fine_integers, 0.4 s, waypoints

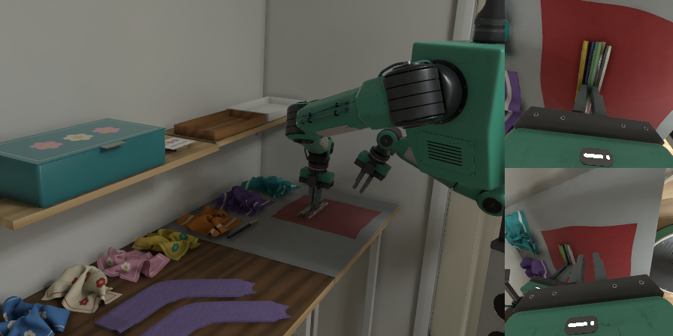R 546 -230 89, 39 14 -91, -86 -30 -42, 17. L 641 -108 28, 4 2 -100, -94 -33 -5, 10. Base. Camera -526 1200 689, 72 -63 -30, -65 -76 3
54611,-23008,8929,-22614,16004,-3537,1673,64137,-10800,2826,-25256,17939,-316,990,0,0,0

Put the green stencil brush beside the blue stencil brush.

54606,-23005,8927,-22613,16004,-3534,1673,64118,-10804,2649,-25247,17948,-328,0,4,-6,0
